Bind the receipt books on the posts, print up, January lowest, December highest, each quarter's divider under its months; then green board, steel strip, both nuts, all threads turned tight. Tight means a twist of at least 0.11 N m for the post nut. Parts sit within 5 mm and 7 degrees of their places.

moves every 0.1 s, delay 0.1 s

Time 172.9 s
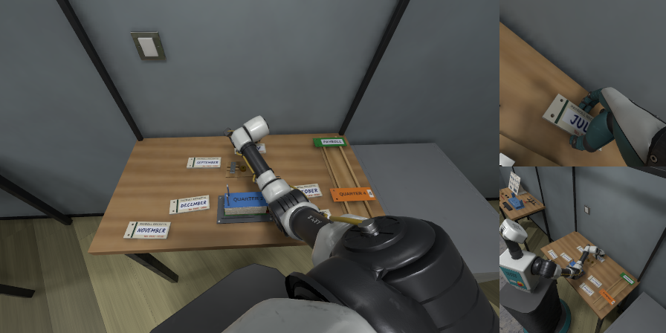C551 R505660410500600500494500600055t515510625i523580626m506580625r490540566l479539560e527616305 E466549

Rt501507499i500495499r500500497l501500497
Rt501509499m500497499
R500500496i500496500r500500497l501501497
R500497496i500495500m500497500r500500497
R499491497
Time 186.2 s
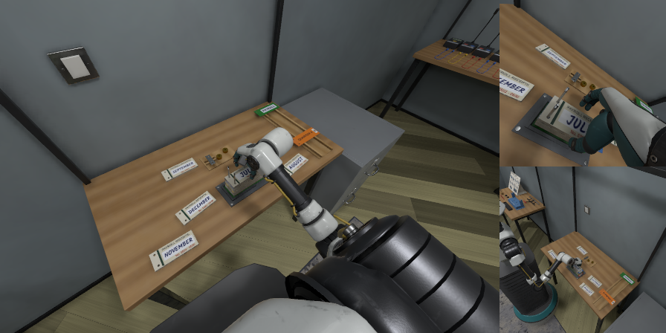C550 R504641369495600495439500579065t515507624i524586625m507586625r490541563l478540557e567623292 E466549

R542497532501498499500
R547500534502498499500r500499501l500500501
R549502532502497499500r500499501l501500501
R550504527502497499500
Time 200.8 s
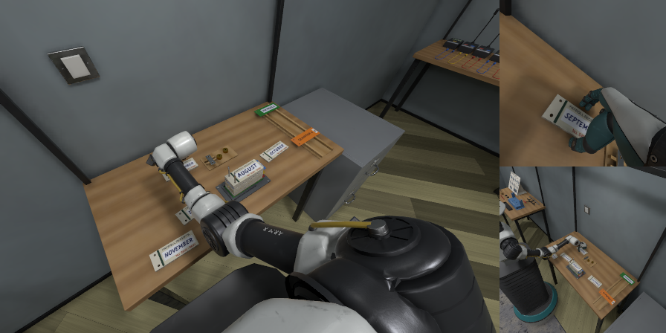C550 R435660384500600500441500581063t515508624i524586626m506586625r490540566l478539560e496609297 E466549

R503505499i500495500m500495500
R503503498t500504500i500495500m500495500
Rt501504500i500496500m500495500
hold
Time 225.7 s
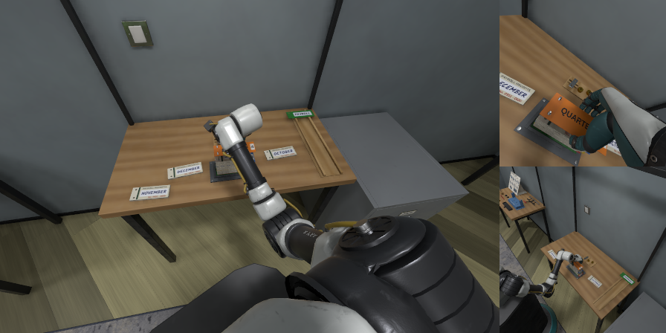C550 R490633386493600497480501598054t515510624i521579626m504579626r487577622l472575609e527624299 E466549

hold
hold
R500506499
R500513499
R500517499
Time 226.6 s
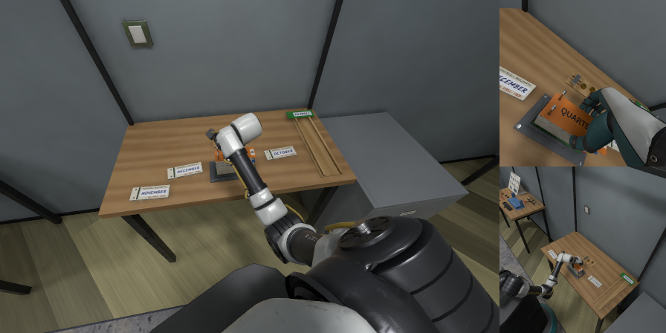C550 R490640386494600497480502598054t515510625i521579626m504578626r487577622l472575609e528625297 E466549

Rt500495500i500506500m500506500r500506500l500506500
Rt500494500i500508500m500509500r500511500l500514499
Rt500497500
hold
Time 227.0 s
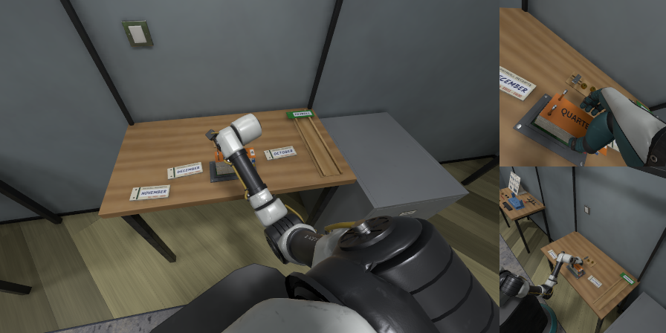C550 R490641387493600497480501598067t515505625i521586626m504586626r487586622l472586609e528625297 E466549

R501495499t500501500
R504487500
R514484505
R530491512500499499500
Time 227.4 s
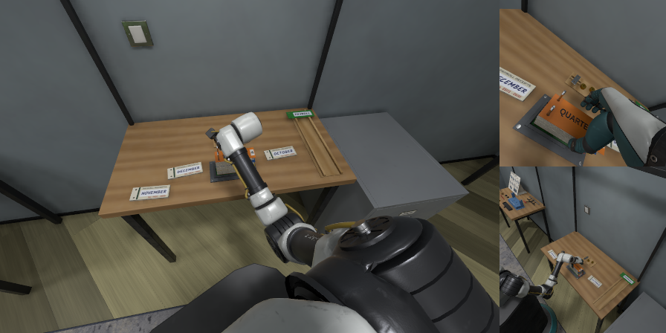C550 R491637387493600497480501598068t515505625i521588626m504588626r487589622l472590608e530624299 E466549

R543498518501499498500
R548500520501499498500
R548502520501499498500
R547505519
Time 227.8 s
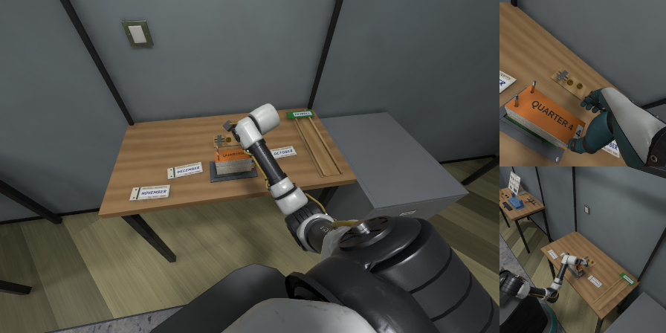C550 R508636394496600498479501598068t515505625i521588626m504588626r487589622l472590608e549620305 E466549

R545511518501499499500
R543517517502499498500
R537520515502499498500
R528519511501499499500
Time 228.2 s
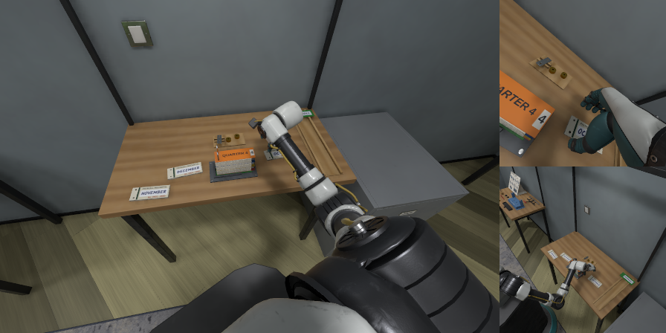C550 R526641402498600499477500597068t515505625i521588626m504588626r487589622l472590608e564614306 E466549

R517512507
R507506502
hold
hold
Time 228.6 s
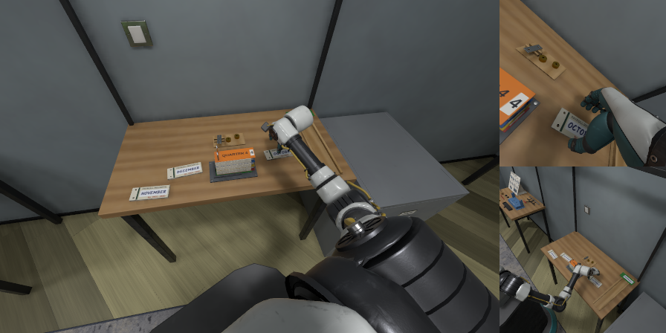C550 R532645404498600499476500597068t515505625i521588626m504588626r487589622l472590608e566613306 E466549

hold
R500501499l501497501
Rt500498500i501503500m500501500r500498500
Rt500493500i501509500m500505500r500483496l501493502
Rt500487499i502514499m501512500r501459479l504470498
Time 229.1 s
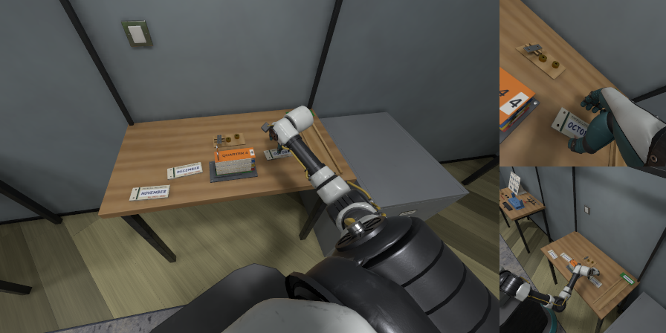C550 R533646404498600500476500597070t515504625i521590626m504589626r487588622l473588609e566613306 E466549

Rt500485499i502514499m502515500r503454455l507451477
Rm502513500r503471451l505459456
Ri501504499m501507499r502491467l503481457
Rl499500474
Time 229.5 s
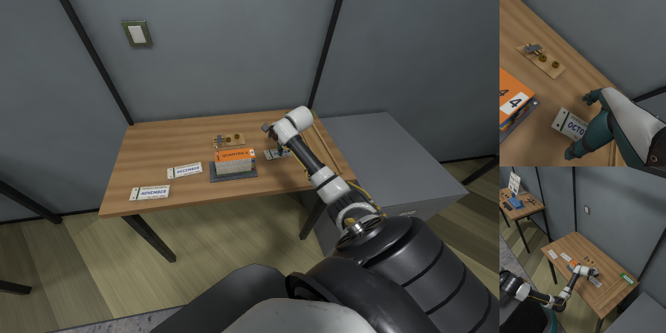C550 R533646404499600500476500597096t515489623i523605624m506605626r490540574l479537578e567613306 E466549

Rt500499500r500500496l500502492
Rl501500498
Rl501500497
R501501500t500507501i500490501m500492500
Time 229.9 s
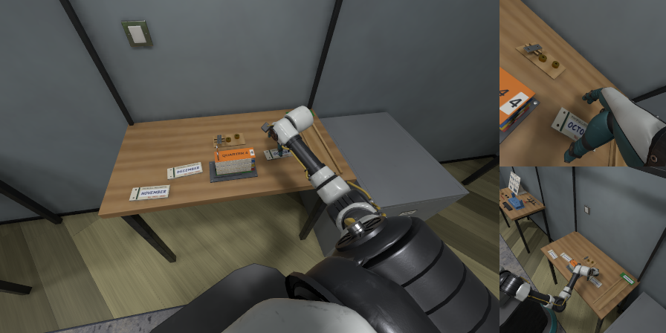C550 R533645404499600500476500597096t515488623i524606624m506606625r490540567l479538562e566613306 E466549

R509508503501500499500t500514501i500484501m500487500
R517516506t500515501i500485501m500487500
R519522506500499499500i500495500m500487500
R515522505t500506500i500495500m500495500
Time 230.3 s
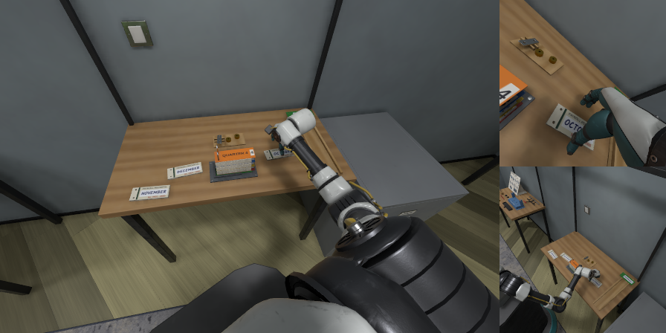C550 R538651407499600500476500597074t515502626i523590625m506592625r490540566l479539560e568612306 E466549

R508514503t500501499m500495500
R502506500501500500500t500501498
R499500499t500498500i500497500m500496500r500500499
Rt500501500r500500498l500501498
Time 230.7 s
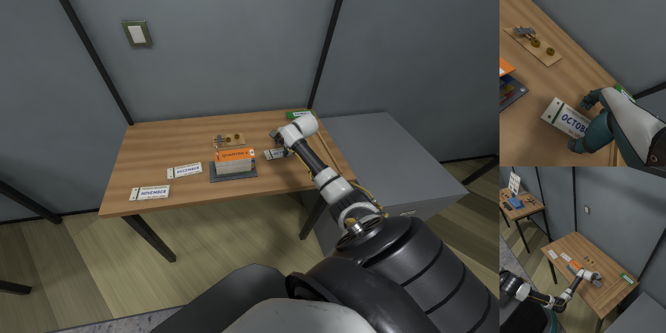C550 R540654407500600501475499597067t515505625i523586625m506587625r490540566l479539560e568612306 E466549

Rt500501500i500499500m500499500r500500499l500500499
Rt500504500i500499500r500500499l500500499
Rt500500499i500501500r500500501l500500501
Rt500502500i500502500m500501500
hold
R499505500t500501500
R499512500
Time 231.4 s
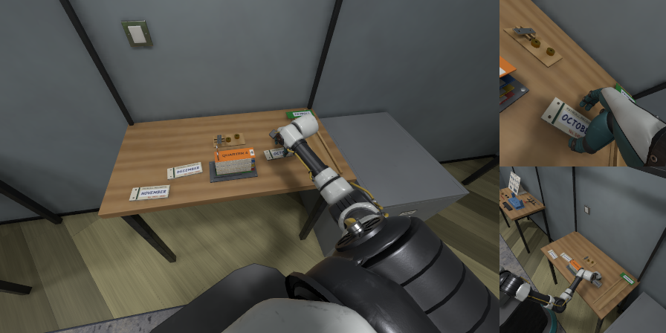C550 R540654407500600501475499597064t515507625i523586625m506586625r490540566l478539559e567612306 E466549

R499518500
R500517500t500501500i500499500m500499500
R500513500t500505500i500495500m500495500
R500507499
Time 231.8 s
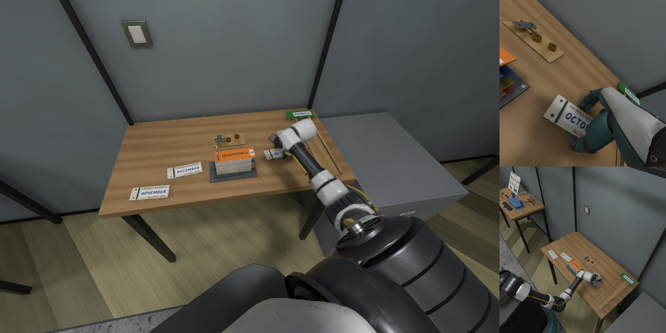C550 R540661408500600500475500597063t515508624i523586625m506586625r490540566l478539559e565614306 E466549

R500503499t500505500i500495500m500495500
Rt500505500i500495500m500495500
Rt500505500i500495500
Rt500505500m500497500
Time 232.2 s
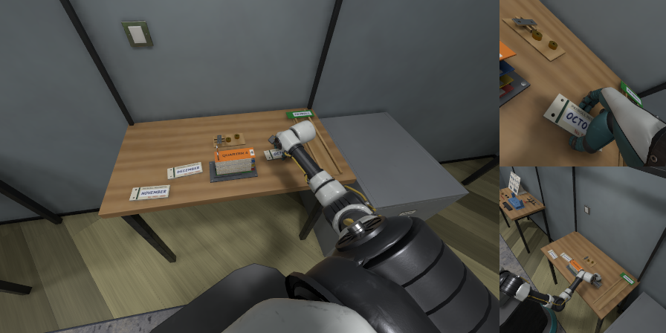C550 R540661408500600501475499597055t515510624i523580625m506580625r490540566l478539559e564614306 E466549

Rt500503500i500499500m501500500
Rt500507500i500498500m500498500r500500499l500500499
R500501498t500509500i500497500m500497500r500500497l501500497
R500497498t500510500
R500491499i500496499m500496499r500500497
R500484499i500495499m500495499r500500497l501500498
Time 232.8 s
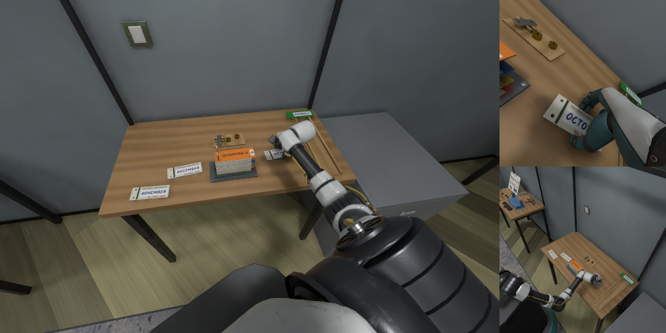C550 R540661408500600500476500597053t515512625i524579626m506579626r490540563l479539557e565614306 E466549

R500484499
Rr500500497l500500498
hold
R499500499t501509499i499496500r500501497l500500498
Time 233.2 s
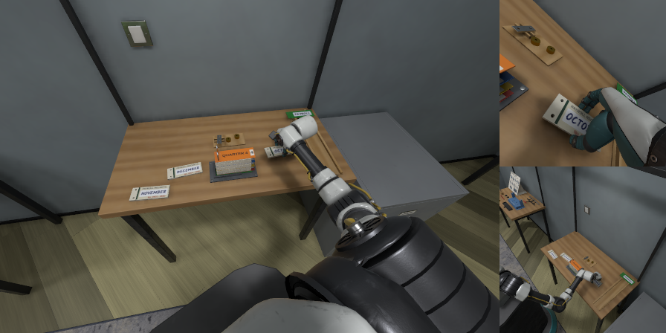C550 R540656408500600501476499597052t515511625i524578625m506578625r490540560l479540555e567613306 E466549

hold
R498497499
R494487497r499501499l500501499
R489475495500501500500
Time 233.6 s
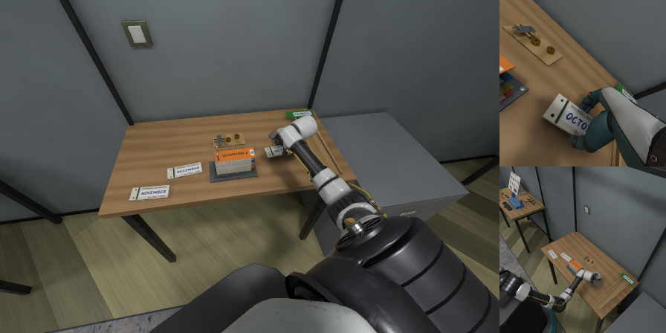C550 R540655408500600500475499597052t515512624i523579625m506578625r490541558l479540553e567612306 E466549

R480463491
R472456488500502500500r500501499l500501499
R463458485
R457465482500502500500
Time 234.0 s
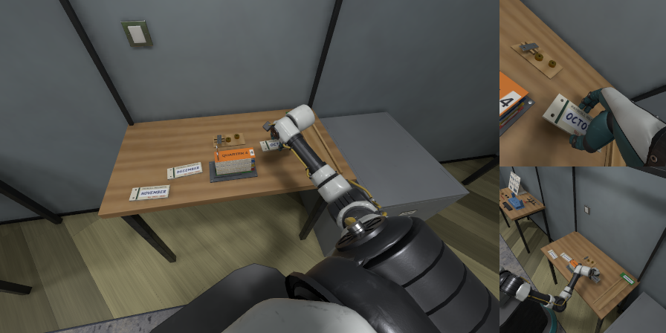C550 R531640405500600501478499597052t515512624i523579625m506578625r490542557l478541552e564613308 E466549

R452473480
R449480479499502500500
R447483478499502499500
R447485478500502499500
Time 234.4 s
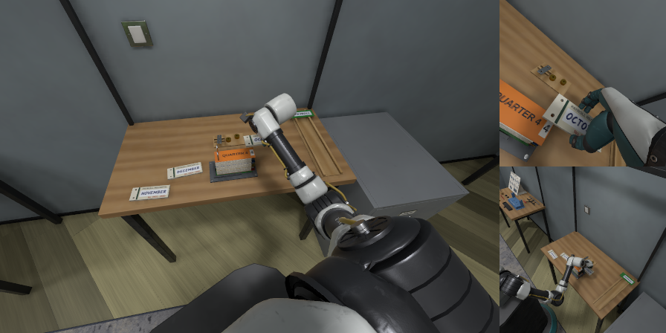C550 R512630397500600500480500598052t515512624i523579625m506578625r490542557l478541552e543619307 E466549

R446488478500501500500
R446492478500502500500
R446496478
R448499478500501500500
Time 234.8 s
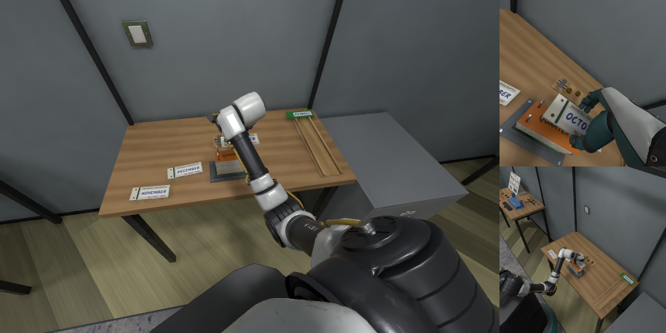C550 R490625389500600500483500598052t515512624i523579625m506578625r490542557l478541552e518620302 E466549

R459503482500501500500
R472507487
R486509494
R495510498
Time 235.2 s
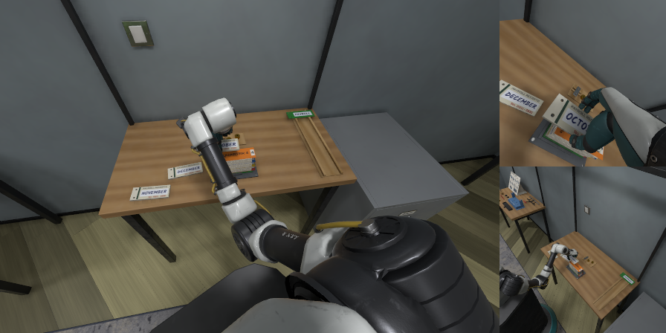C550 R476626383500600500484500599052t515512624i523579625m506578625r490542557l478541552e506620296 E466549

R500510499
R500508499
R500507498
R500506498
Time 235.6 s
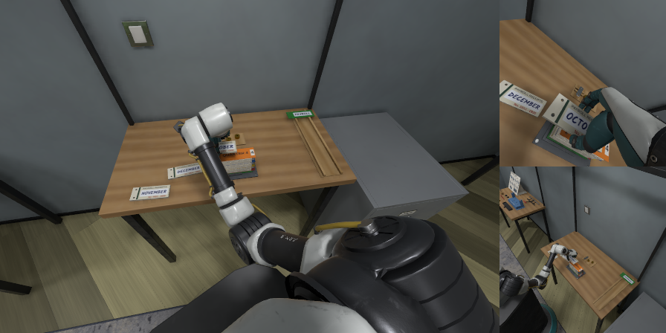C550 R475629384500600501484499599052t515511624i523579625m506578625r490542557l478541552e506620295 E466549

hold
hold
R500503498
R500497498t500512499i500494500m500494499r500501500
R502491499r500501499
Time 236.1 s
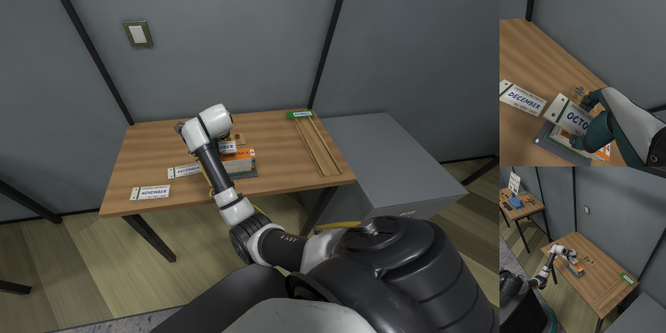C550 R475629384500600501484499599052t515512624i523579625m506578625r490542557l478541552e506620295 E466549

R513490501
R525492504i500494499
R537497506
R540500507500499501500
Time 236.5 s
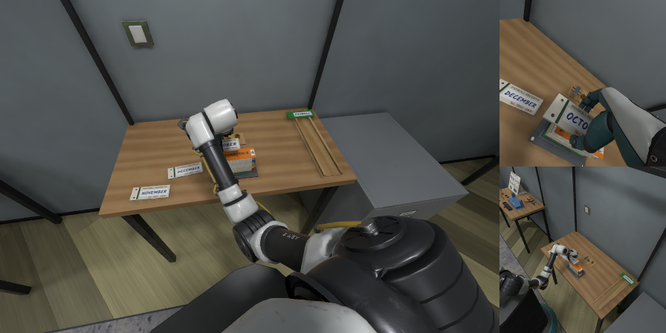C550 R481626385500600500484500599052t515512624i524578626m506578625r490543556l478541551e514621299 E466549

R535501506
R524501504
R512500501
hold
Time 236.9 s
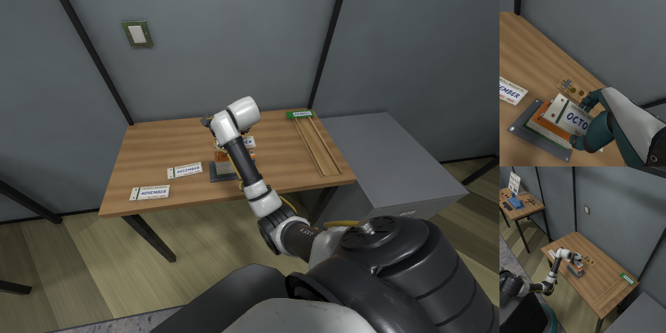C550 R493626387499600500483500598052t515512624i524578625m506578625r490543556l478541551e525622301 E466549

hold
R499500499
hold
R497500499t502513499l500501499
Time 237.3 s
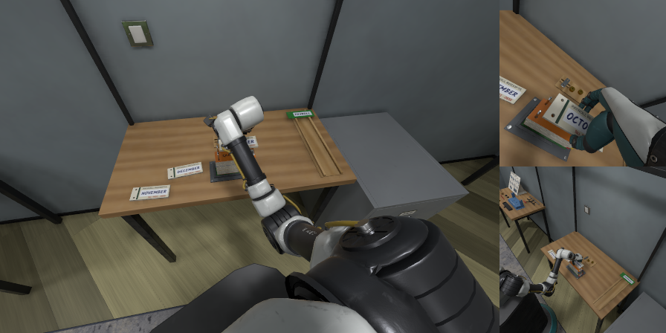C550 R494626387499600500483500599052t515512624i524578625m506578625r490543556l478541551e526622302 E466549

R491501497
R486502496500501499500
R485502496
R488503497
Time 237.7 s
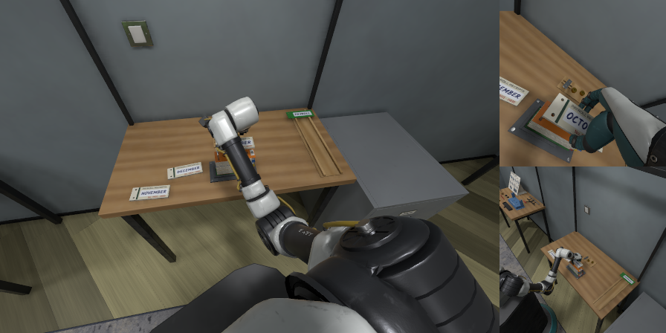C550 R490627386500600500484500599052t516512624i524578625m506578625r490543556l478542551e520622300 E466549

R494505497
R499507498
R500507499
R500505499
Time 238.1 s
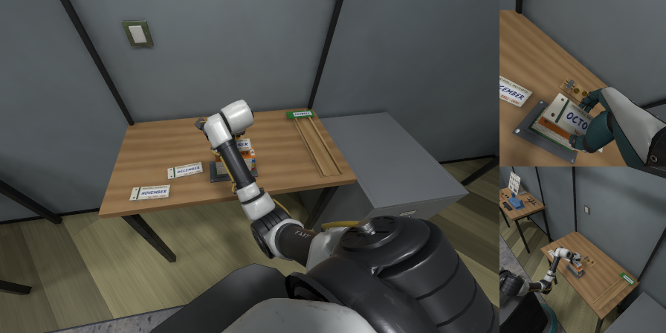C550 R488629386500600500484500599052t516512624i524578625m506578625r490543556l478542551e519622299 E466549

hold
hold
hold
R499499498501500499500
R499497498501500498500
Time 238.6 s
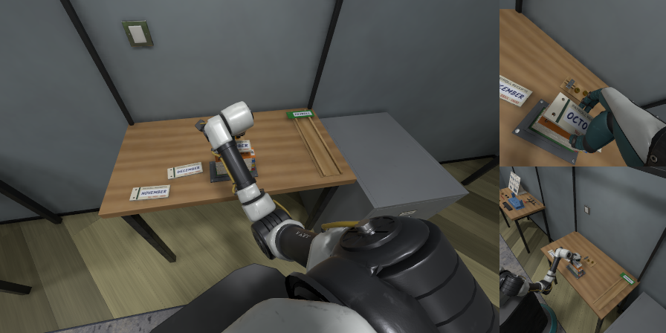C550 R488630386500600500484500599052t516512624i524578625m506578625r490543556l478542551e519623299 E466549

R499498498500499498500
R500500499
R500502499
R500503499t500512499
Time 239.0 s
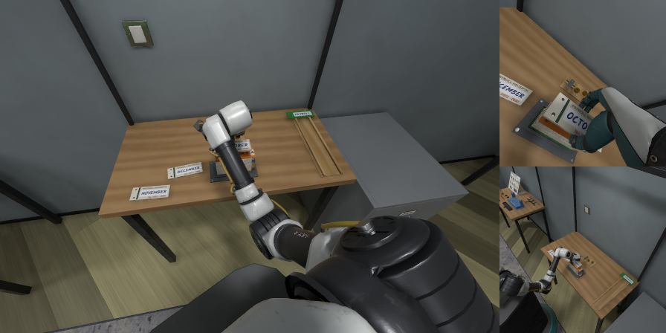C550 R488629386502600500483500599052t516512624i524578625m506578625r490543556l478542551e518622299 E466549

hold
hold
hold
R500498499501500498500
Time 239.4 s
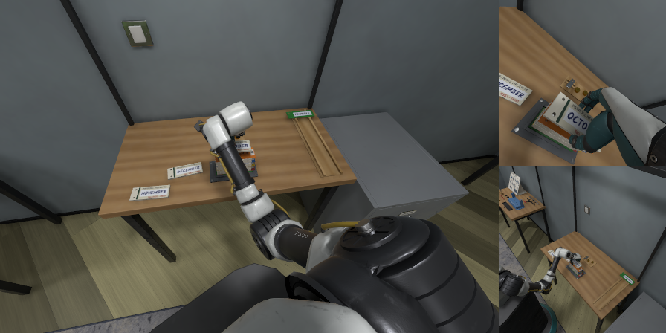C550 R488630386502600500483500599052t516512624i524578625m506578625r490543556l478542551e518623299 E466549

R500496499501500497500
R500497499
R500500500
R499502500
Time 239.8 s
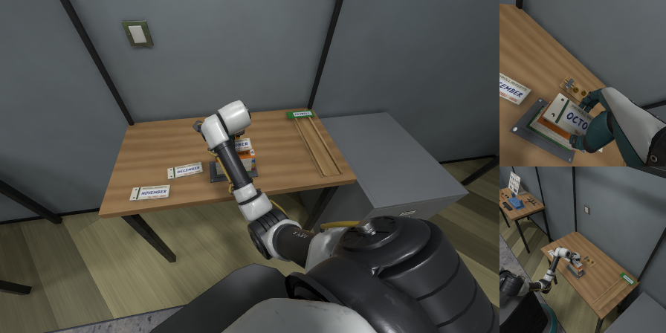C550 R489629386505600501483500599052t516512624i524578625m506578625r490543556l478542551e517622299 E466549

R498501499
R498501497
R500500496
R501501497
